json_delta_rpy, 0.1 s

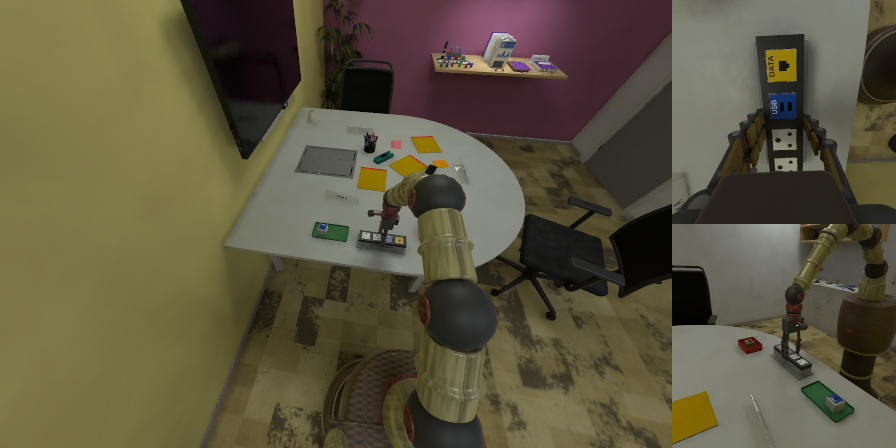R 709 25 63, 0 0 -100, -100 8 0, 58. Camera 57 199 984, 61 6 -79, 9 -100 0

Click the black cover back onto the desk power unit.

{"arm": {"position": {"x": -0.5, "y": -0.2, "z": 0.4}, "grip": 0.57}}
